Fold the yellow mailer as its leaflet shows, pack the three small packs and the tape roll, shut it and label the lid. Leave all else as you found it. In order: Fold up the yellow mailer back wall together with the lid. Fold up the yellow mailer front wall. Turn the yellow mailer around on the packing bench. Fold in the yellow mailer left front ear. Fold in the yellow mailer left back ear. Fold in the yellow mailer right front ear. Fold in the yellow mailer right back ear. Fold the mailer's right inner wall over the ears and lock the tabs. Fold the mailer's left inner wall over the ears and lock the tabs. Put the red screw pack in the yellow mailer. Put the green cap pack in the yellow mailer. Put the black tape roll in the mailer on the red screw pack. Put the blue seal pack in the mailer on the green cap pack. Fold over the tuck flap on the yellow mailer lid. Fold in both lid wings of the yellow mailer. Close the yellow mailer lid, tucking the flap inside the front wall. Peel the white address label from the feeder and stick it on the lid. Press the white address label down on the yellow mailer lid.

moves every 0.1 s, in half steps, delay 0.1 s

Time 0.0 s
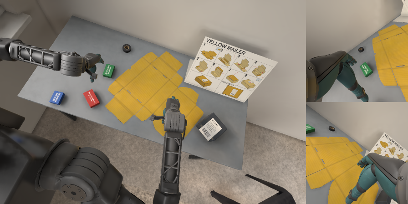C569 R542690307501600500530500595096t515488623i521606624m504606625r487607622e523657195 L451686356500600500470500404096t515512623i521394624m504394625r487393622e355649352

hold
Lm500502500
Li498500500m500519499r500511501
Li496500500m500544485r500542494
Li495500500m502555462r502563467
Lm502541456r503550448
Li498500500m502517469r503523456
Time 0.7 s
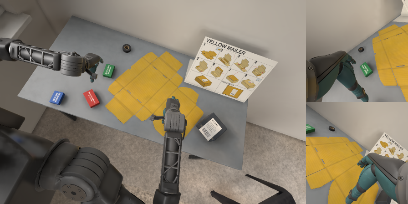C569 R542690307501600500530500595096t515488623i521606624m504606625r487607622e523657195 L451686356500600500470500404073t515512623i516395624m505453591r489457590e355649352

Lr501504479
Lm500501494r500500492
Lm500500496
Rm500498500 Lr500499497
Ri498500500m500481499r500489501
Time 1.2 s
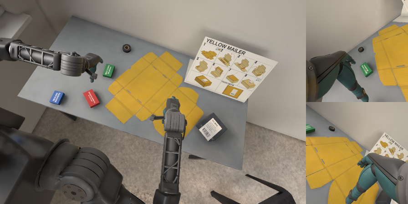C569 R542690307501600500530500595096t515488623i521606624m504606625r487607622e523657195 L451686356500600500470500404072t515512623i515394624m506456575r490460567e355649352

Ri496500500m500456485r500458494
Ri495500500m502445462r502437467
Rm502459456r503450448
Ri498500500m502483469r502478458
Rr501496480
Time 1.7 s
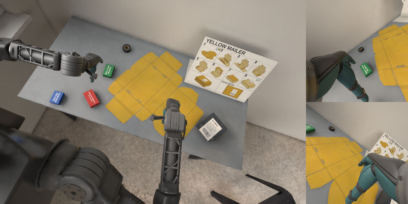C569 R542690307501600500530500595071t515488623i516604624m506544581r490540575e523657195 L451686356500600500470500404072t515512623i515394624m506456575r490460566e355649352

Rm500499494r500499493
Rm500500496r500500495
Rr500501496 B501500496
B503500486
B506500472
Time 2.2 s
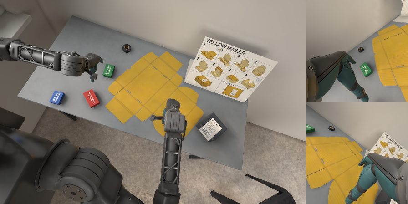C569 R543691305501600500531500595072t515488623i515606624m506544575r490540566e522657194 L453686356499600500469500405072t515512623i515394624m506456575r490460566e357649354

B510500458
B513501446
B515501437
B517502429
B518503424
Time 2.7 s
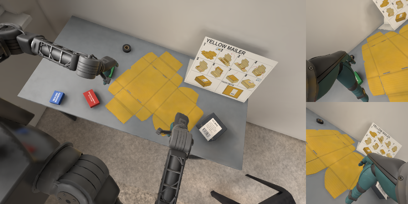C569 R553690284500600500549500587072t515488623i515606624m506544575r490540566e511657179 L475686352500600500451500413072t515512623i515394624m506456575r490460566e381649368

B518504422
B518505424
B517506427
B515506433
B512505442
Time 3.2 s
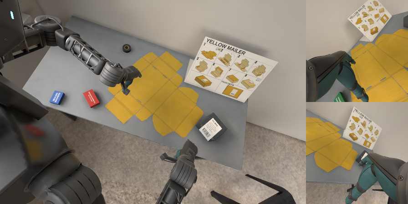C569 R558690254500600500571500571072t515488623i515606624m506544575r490540566e489657163 L501686340500600501429500429072t515512623i515394624m506456575r490460566e414649381

B510505454
B507504466
B504503480
hold
hold
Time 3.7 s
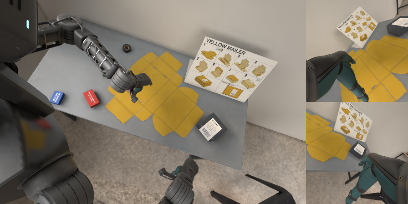C569 R557690241500600500578500562072t515488623i515606624m506544575r490540566e478657159 L509686333500600501422500437072t515512623i515394624m506456575r490460566e428649383

hold
hold
hold
R495518523501478499500t500503501i500497501 L502518507507522504500t500497501i500503501
R491534548503456497500t500512501i500489501 L501538514513544509500t500488502i500511502
